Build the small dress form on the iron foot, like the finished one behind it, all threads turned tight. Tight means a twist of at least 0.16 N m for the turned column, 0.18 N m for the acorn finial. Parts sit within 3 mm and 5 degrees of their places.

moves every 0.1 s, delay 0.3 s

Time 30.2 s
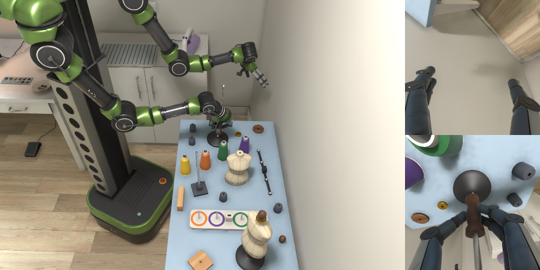C547 R523773517499593537401494511015t500484645i512517646m488515646e421723480 L575765597547588503449524583126t500575645i512426647m488426647e472723573

hold
R496501503500500499500
R494505505500500498500
R494509505
R495511503
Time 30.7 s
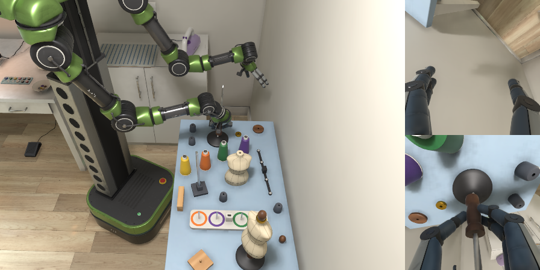C547 R523775518499593537401495510015t500484645i512517646m488515646e421723480 L575765597547588503449524583126t500575645i512426647m488426647e472723573

R498512501500500499500
R498511500
R499509500
R499505500
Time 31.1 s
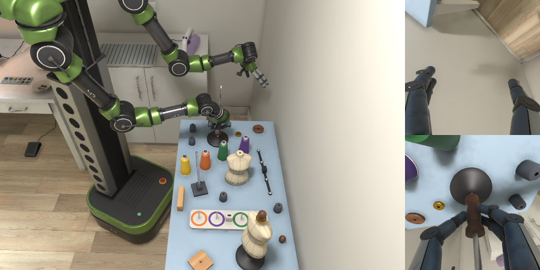C547 R522778519500593537401497510015t500484645i512517646m488515646e420724480 L575765597547588503449524583126t500575645i512426647m488426647e472723573

hold
Rt500515494i500484493m500487495
hold
hold
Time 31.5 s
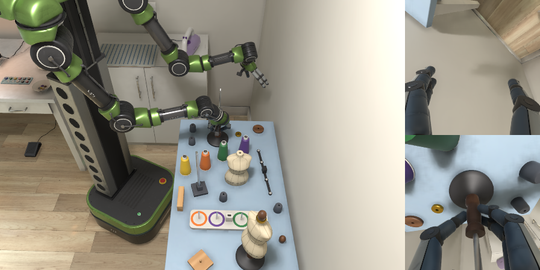C547 R522780519501593537401497510015t500484644i512517646m488515646e420724480 L575765596547588503449524583126t500575645i512426647m488426647e472723573

R499502500500502500500
R498501500500506500500
R498502500500515500500t500516493i500482493m500486494
R497502500500525500500
R497501500500535500500
